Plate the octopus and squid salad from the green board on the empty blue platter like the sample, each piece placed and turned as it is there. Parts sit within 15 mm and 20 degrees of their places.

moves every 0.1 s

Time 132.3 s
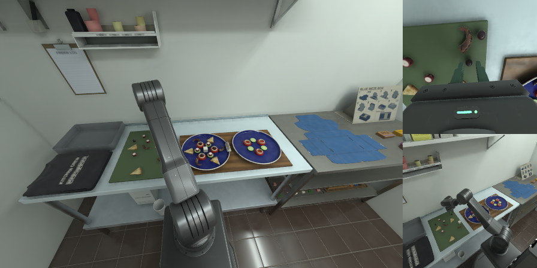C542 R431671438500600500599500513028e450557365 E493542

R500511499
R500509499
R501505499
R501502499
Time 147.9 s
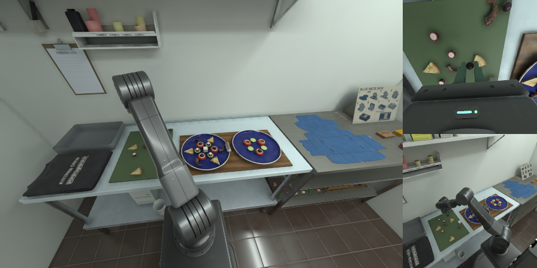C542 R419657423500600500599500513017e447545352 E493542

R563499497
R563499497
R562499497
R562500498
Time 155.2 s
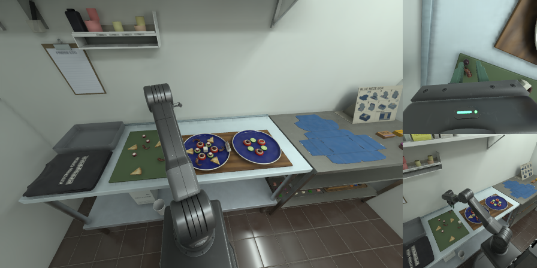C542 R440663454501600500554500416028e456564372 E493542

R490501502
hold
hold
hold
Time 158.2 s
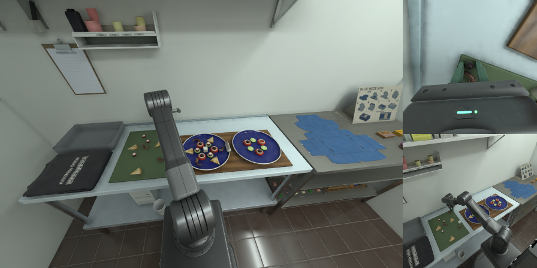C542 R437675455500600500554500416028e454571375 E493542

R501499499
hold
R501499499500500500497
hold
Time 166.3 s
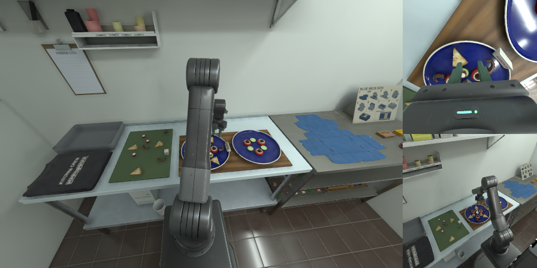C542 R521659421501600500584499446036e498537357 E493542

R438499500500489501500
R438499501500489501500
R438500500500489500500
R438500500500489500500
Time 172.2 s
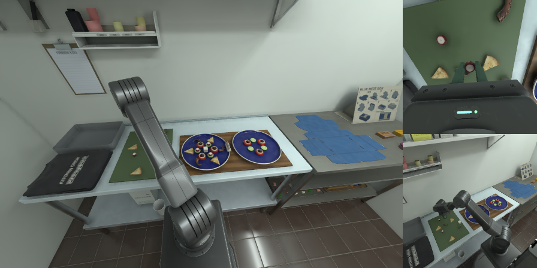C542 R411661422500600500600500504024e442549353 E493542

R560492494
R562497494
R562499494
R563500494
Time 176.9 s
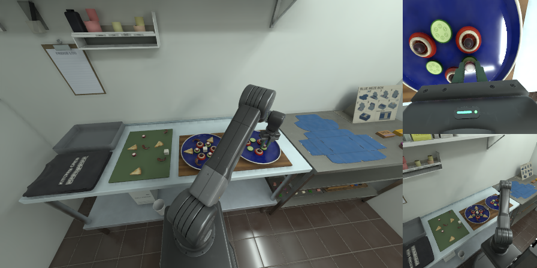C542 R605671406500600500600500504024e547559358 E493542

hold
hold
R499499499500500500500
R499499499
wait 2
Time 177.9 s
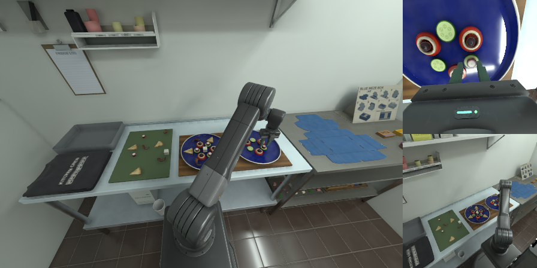C542 R603666406500600500600500504032e545557356 E493542

R468474497
R451482496
R441491496
R438496495
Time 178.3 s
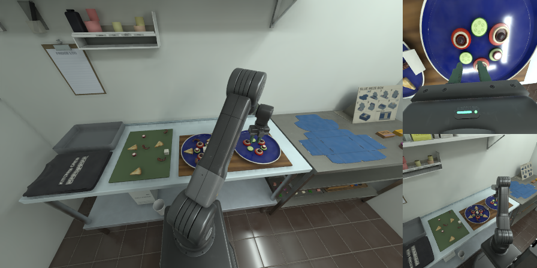C542 R581659405500600500600500504035e533544353 E493542

R437499495
R437499495
R437499495
R437499495
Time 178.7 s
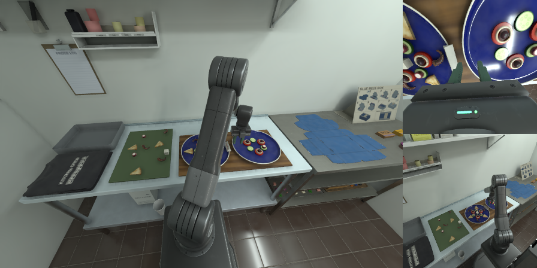C542 R554659403500600500600500504035e518535351 E493542

R437499495
R437499495
R437499495
R437499495
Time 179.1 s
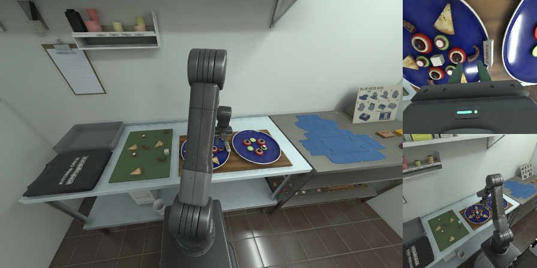C542 R526659401500600500600500504035e503530348 E493542

R437499495
R438499495
R438499496
R437499496
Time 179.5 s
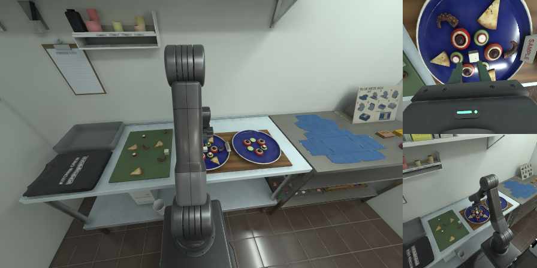C542 R498659400501600500600499504035e488527345 E493542

R437499495
R438499495
R438499496
R438499496
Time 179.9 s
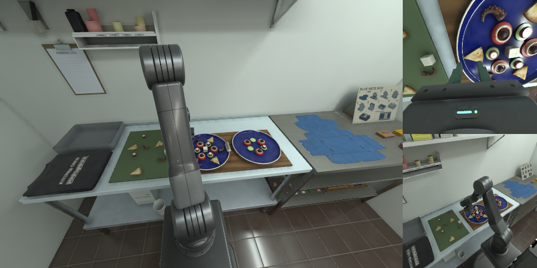C542 R470659398501600500600499504035e474527342 E493542

R438499496
R438499496
R438499496
R438499496
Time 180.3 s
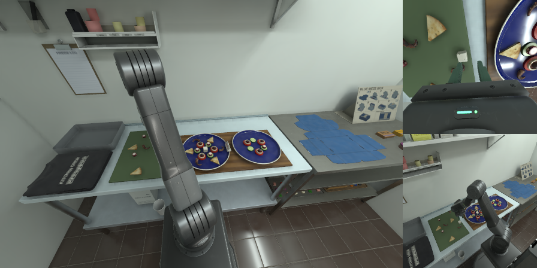C542 R442659396501600500600499504035e460529339 E493542

R438499496
R438500496
R438500496
R438500496
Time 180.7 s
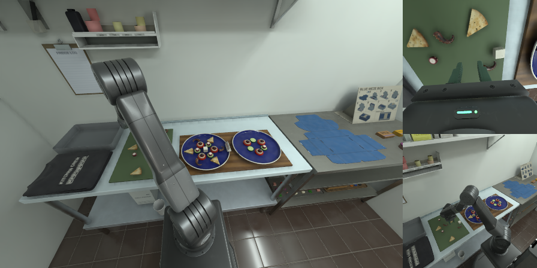C542 R415659394501600500600499504035e447534337 E493542

R439503496
R442508495
R452517496
R464523497
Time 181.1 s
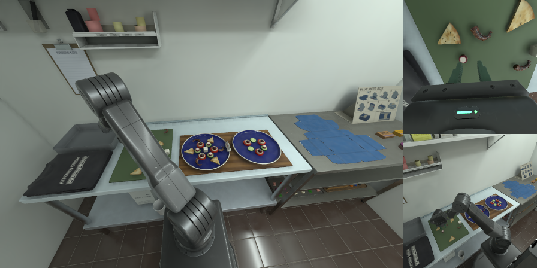C542 R391665393501600500600499504035e433543337 E493542

R480523499
R493519499
R500510499
hold
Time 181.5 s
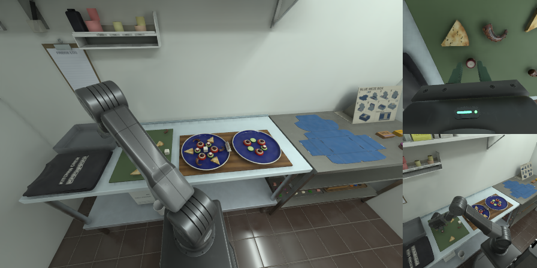C542 R387672392500600500600500504035e427549339 E493542

hold
R501499500
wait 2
R502499499
R503499499
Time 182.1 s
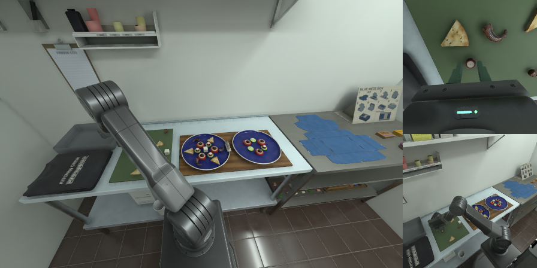C542 R387672392500600500600500504035e427549339 E493542

hold
hold
hold
R501505499
R501510499
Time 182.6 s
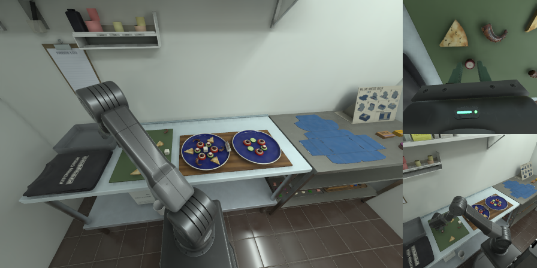C542 R388674392500600500600500504035e427549339 E493542

R501510499
R501507499
hold
R501500499
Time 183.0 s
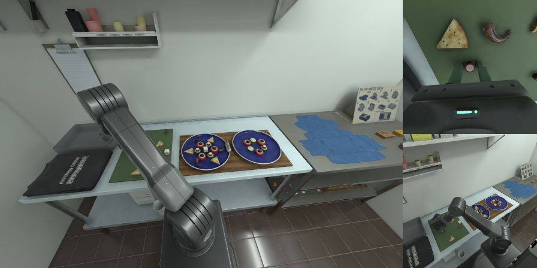C542 R388677392500600500600500504035e426551340 E493542

R501499499500500500497
hold
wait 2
R501499499500500500497
hold
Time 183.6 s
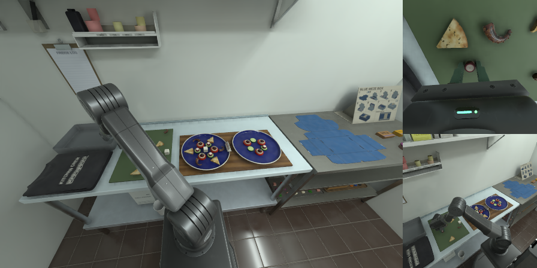C542 R388677392500600500600500504029e426551340 E493542

R501499499501500500497
hold
R501499500500500501497
hold
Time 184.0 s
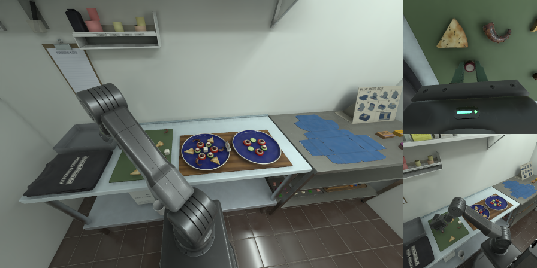C542 R388677392500600500600500504025e426551340 E493542

R501499499500500500500
R501499499
R501499499500500500497
hold
hold
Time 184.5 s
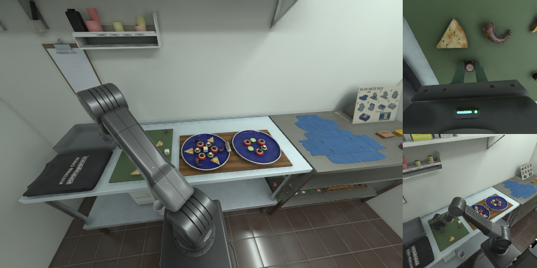C542 R388677392500600500600500504024e426551340 E493542

R501493500
R501485500
R503474500
R509467499
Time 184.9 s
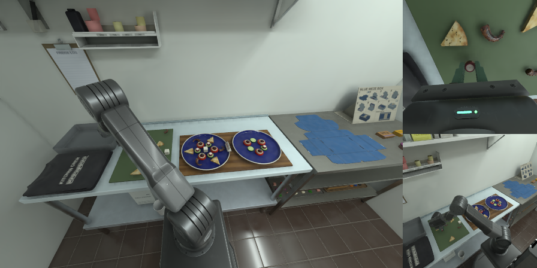C542 R388669392500600500600500504024e428548338 E493542

R525467500
R542473502
R555484503
R562493503
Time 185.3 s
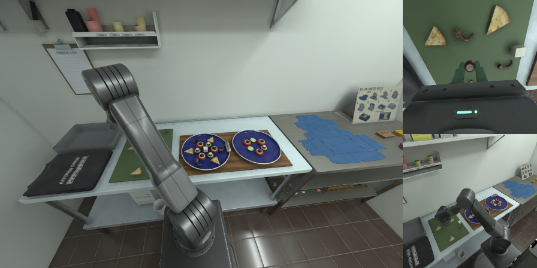C542 R408659394500600500600500504024e440537336 E493542

R564498503
R563499503
R563499502
R564499502
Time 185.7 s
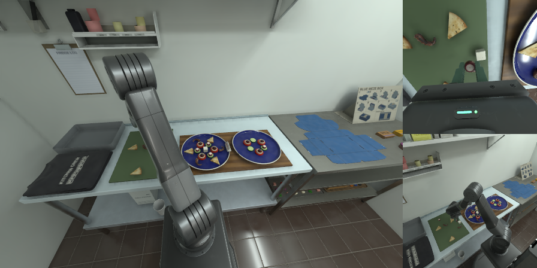C542 R436659395499600500600501504024e454531338 E493542

R564500503
R564500503
R564499503
R563499503
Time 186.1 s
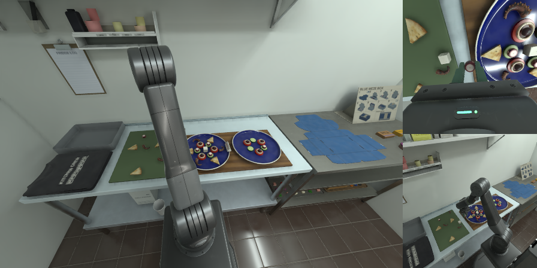C542 R464659397499600500600501504024e468527340 E493542

R563499503
R563499503
R563499503
R563500504
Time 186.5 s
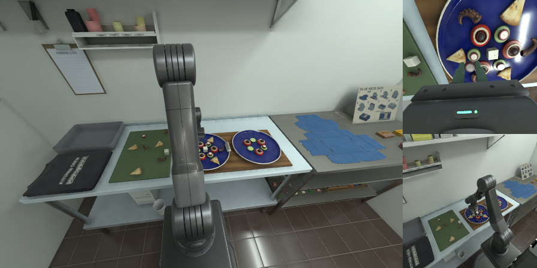C542 R488659398499600500600501504024e482526343 E493542

R564500504
R564499504
R563499503
R563499503
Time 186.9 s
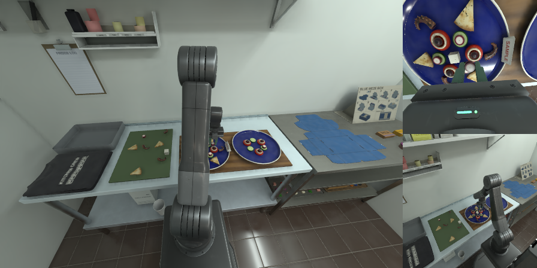C542 R520659400499600500600501504024e496528346 E493542

R563500504
R563500504
R563500503
R562500503
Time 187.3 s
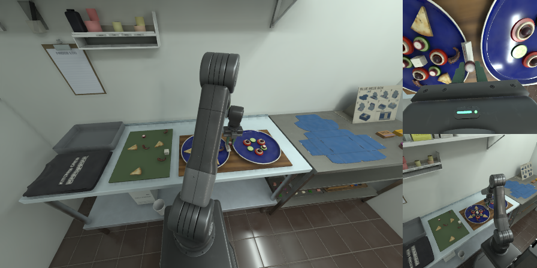C542 R548659402499600500600501504024e511532349 E493542

R562502503
R561503503
R555503503
R547503502
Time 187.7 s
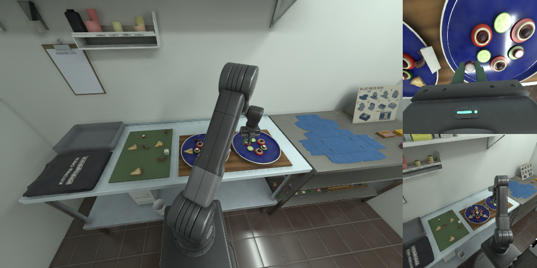C542 R574661404499600500600501504024e526540352 E493542

R534502501
R522501500
R511499500
hold
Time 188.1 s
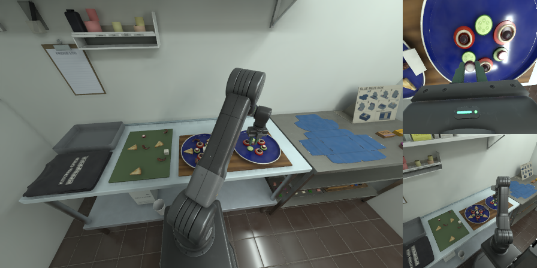C542 R582662405500600500600500504024e532544353 E493542

R499499499
hold
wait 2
R498499499
R497499499
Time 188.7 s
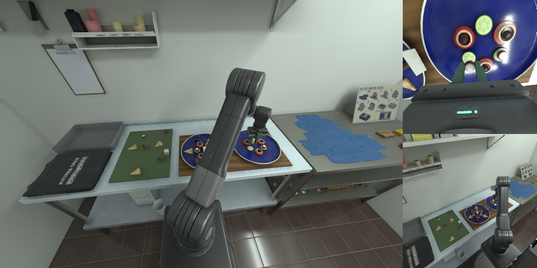C542 R582662404500600500600500504024e532544353 E493542

hold
hold
hold
R498508499
R498518499
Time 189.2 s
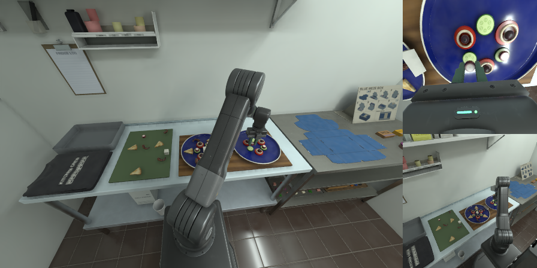C542 R582665405500600500600500504024e532544354 E493542

R499520500
R499517499
R499512499
R499507499500500500508
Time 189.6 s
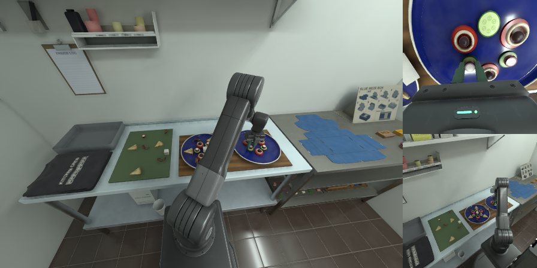C542 R582672405500600500600500504024e534549357 E493542

hold
hold
R500499499
hold
hold
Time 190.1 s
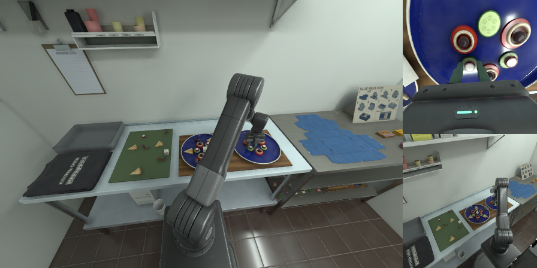C542 R582672405500600500600500504032e534549357 E493542

hold
R499493499
R498486499
R492476500
R483471501500500500504
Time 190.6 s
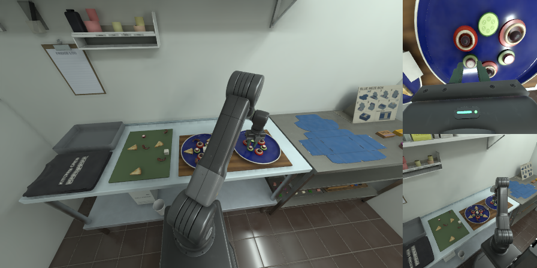C542 R580667405500600500600500504032e532546355 E493542

R465475505
R449485508
R440493510
R437497509
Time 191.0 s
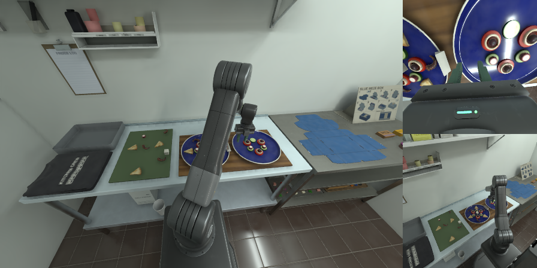C542 R560659408500600500600500504036e520538353 E493542

R436499509
R436499509
R437499509
R437499510
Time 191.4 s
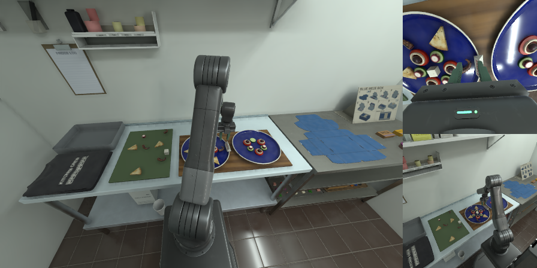C542 R532659413500600500600500504036e504534354 E493542

R437499510
R437499510
R437500509
R437500509
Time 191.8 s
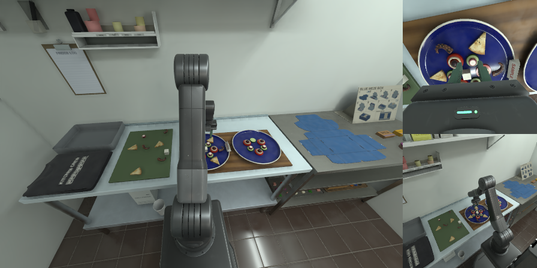C542 R504659417500600500600500504036e490534354 E493542

R437499510
R437499510
R437499509
R437499510
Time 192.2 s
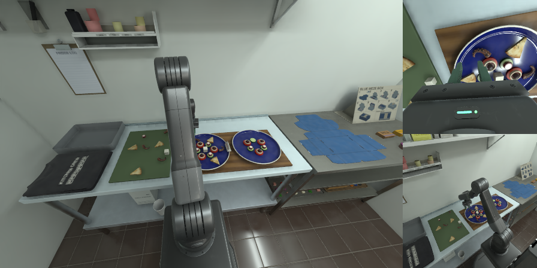C542 R476659422500600500600500504036e475536355 E493542

R438500510
R438500510
R438499509
R438499510
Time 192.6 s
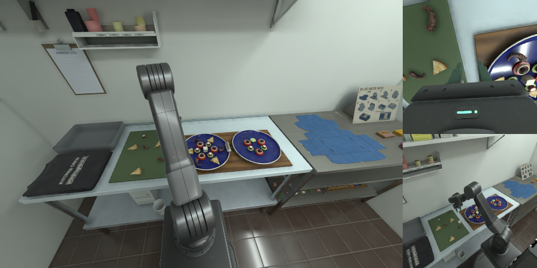C542 R448659426500600500600500504036e461541356 E493542

R438499510
R438500509
R438500509
R438500510
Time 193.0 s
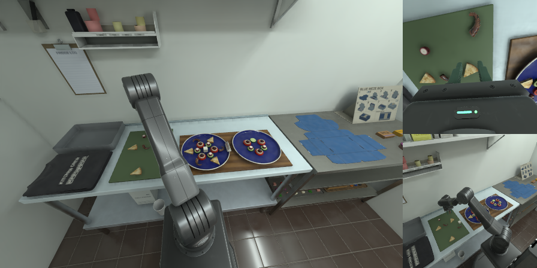C542 R420659431500600500600500504036e447551358 E493542

R439503510
R441508509
R450516508
R463523506501500500500
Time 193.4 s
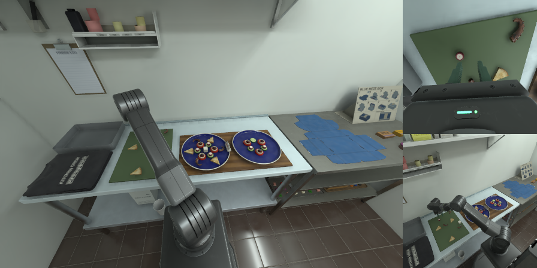C542 R394663435500600499600500504036e433566360 E493542

R480524503
R493520501
R500510500
hold
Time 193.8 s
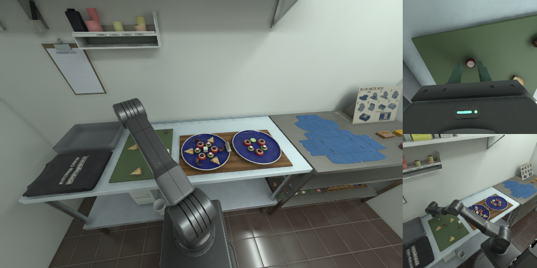C542 R389672436501600500600499504036e429575362 E493542

hold
R501499499
hold
R502499499
R503499499
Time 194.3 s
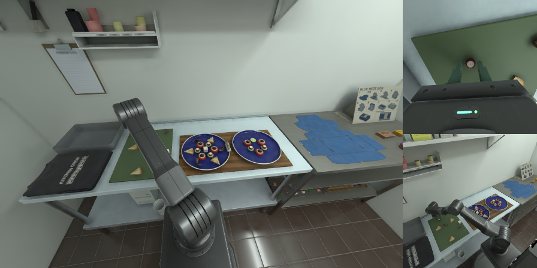C542 R389672436500600500600500504036e429574362 E493542

hold
hold
hold
R502505499
R502511499
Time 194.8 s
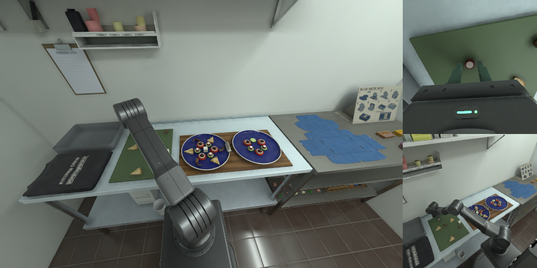C542 R389674436500600500600500504036e429575362 E493542

R501510499
R501506499
R501502499
hold
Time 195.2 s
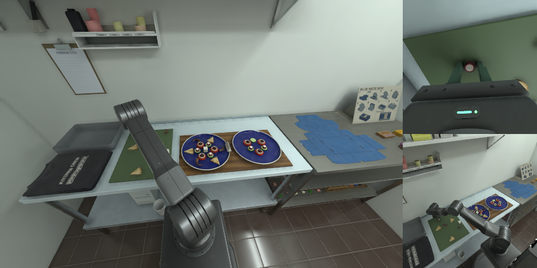C542 R389677436500600500600500504036e429576363 E493542

R501499499500500501497
R501499499
R501498499500500500500
hold
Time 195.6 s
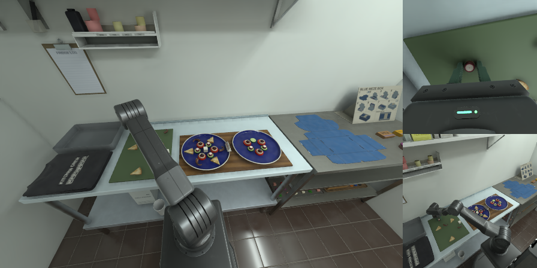C542 R389677436500600500600500504033e429576363 E493542

R500499499500500500497
hold
R501499500500500500497
hold
